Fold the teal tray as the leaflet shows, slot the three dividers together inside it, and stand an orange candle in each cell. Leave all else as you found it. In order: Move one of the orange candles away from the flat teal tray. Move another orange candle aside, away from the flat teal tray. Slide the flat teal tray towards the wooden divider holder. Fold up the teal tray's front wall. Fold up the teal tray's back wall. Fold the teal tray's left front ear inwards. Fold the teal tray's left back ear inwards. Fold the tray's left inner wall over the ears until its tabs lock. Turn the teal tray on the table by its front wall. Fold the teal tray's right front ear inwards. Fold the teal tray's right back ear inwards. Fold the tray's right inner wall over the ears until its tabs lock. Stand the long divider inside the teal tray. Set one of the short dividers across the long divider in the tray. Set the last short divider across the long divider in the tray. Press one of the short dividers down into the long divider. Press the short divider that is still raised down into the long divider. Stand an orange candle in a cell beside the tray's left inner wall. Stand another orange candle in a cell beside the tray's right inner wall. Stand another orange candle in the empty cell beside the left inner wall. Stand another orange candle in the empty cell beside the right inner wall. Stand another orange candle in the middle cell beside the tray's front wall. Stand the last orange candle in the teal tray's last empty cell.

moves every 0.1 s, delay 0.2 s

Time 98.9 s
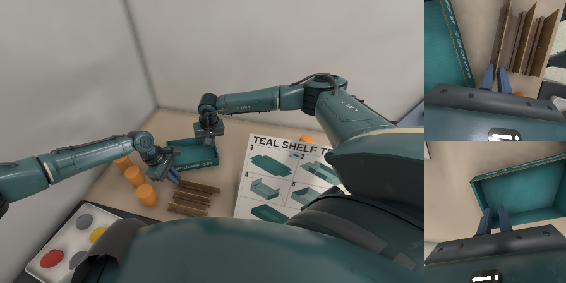C547 R494628359497599513402500480021e566553333 L467638322538592490475500403007e404560271 E472547

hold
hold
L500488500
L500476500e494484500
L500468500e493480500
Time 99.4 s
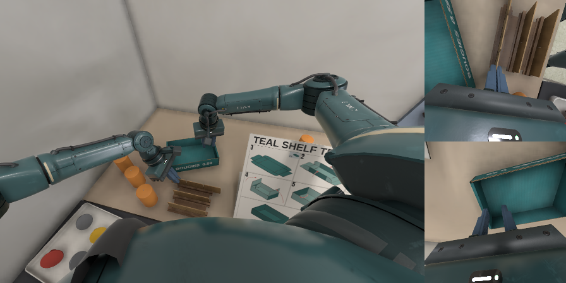C547 R494628359497599513402500480028e566553333 L467638322538592490475500403001e404560271 E472547

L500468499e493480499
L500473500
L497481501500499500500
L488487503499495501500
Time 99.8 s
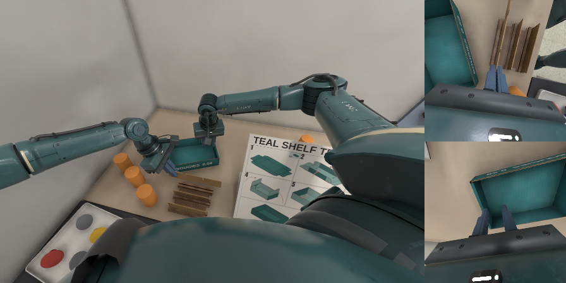C547 R494628359497599513402500480028e566553333 L467625322538592490475500403002e402552271 E472547

L477489506499490502500
L464488509499484503500
R499499498500501500500 L455487511498480504500
R495496492499505501500 L450486513498479504500e483486486
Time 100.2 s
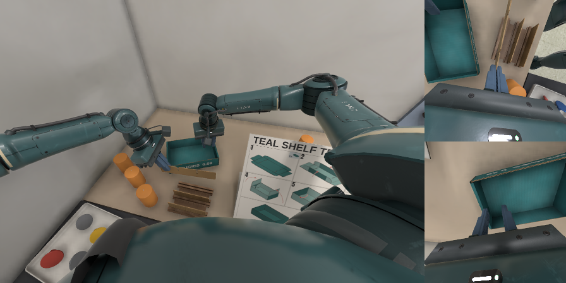C547 R494628359497599513402500480028e566553333 L459619324537593493486499401001e398548269 E472547

R488492485498510503500 L450486514499480503500e485485487
R479489474497517505500 L449487514499480502500
R471488464496523507500 L449490513499479502500
R468490458494527507500 L450494511499479502500
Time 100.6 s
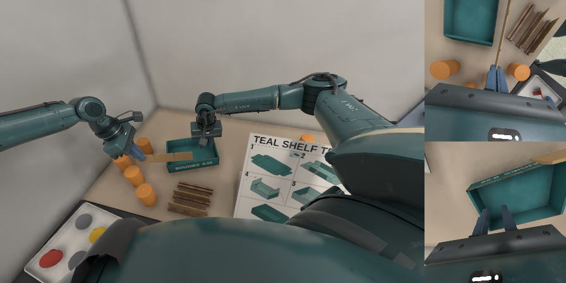C547 R491625354495599511400496491028e566553333 L438612330532595502517497402001e391542263 E472547

R467490457493528507500 L453497509500480502500
R467491457493528507500 L464502506500484501500
R467490457492528507500 L476505504500489500500
R467490458491528506500e475504501 L489504502500495500500
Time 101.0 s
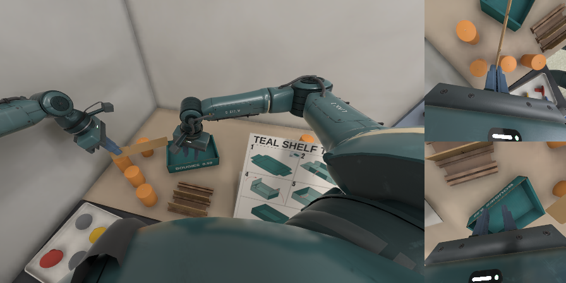C547 R476620336488599506406487531028e559555334 L417610335528595511547496412001e386540258 E472547

R467490457491528505500e472505500
R467490457490528505500 L500500500500500501500
R467490457490528505500
R467491459490527504500
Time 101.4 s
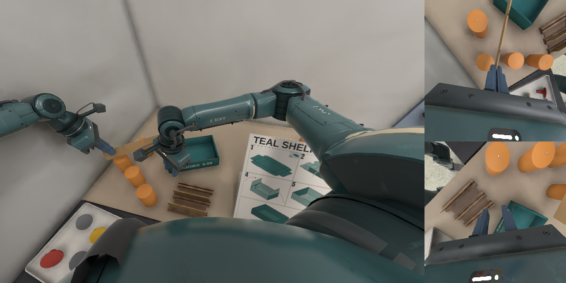C547 R462616317480598499428486568028e548558335 L412612336527595512553496415001e385541256 E472547

R470492461490525504500
R477496471492519503500
R486500481494513502500
R493502491
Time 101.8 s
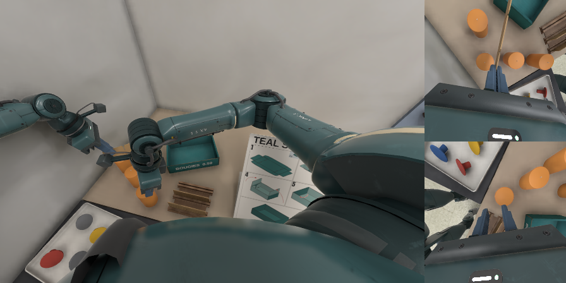C547 R448612300473596494460495591028e534563333 L412612336526596512553496415001e385541257 E472547

hold
R500500500500500500500
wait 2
Re500488504
Re498478506
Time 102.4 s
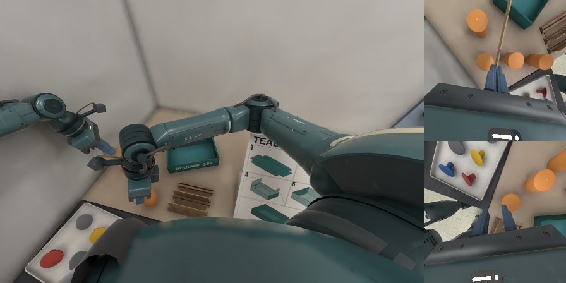C547 R445613296472596493468498595028e530565331 L412611336526596512553496415001e385541256 E472547

Re496472506
Re496472505
Re496478503
hold
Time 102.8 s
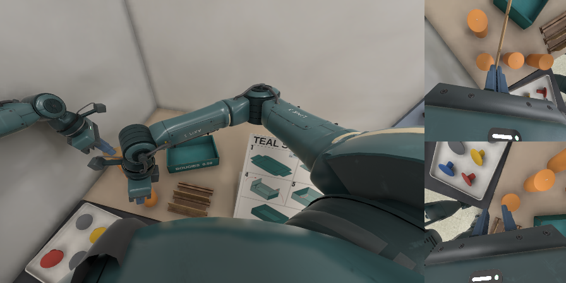C547 R446613297472596493468498595028e530558333 L412612336526596512553496415001e385541256 E472547

hold
hold
B499500497
B498502488
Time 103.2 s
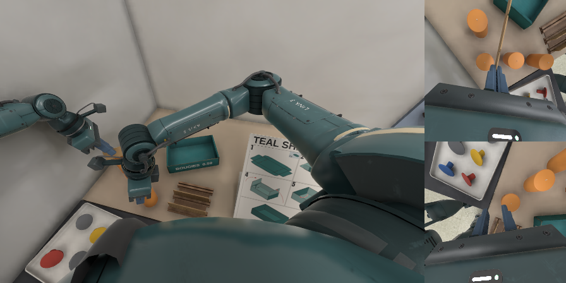C547 R446613297472596493468498595028e529552334 L412612335526596512553496415001e385541256 E472547

B495505474
B493507459
B491508447
B489510438
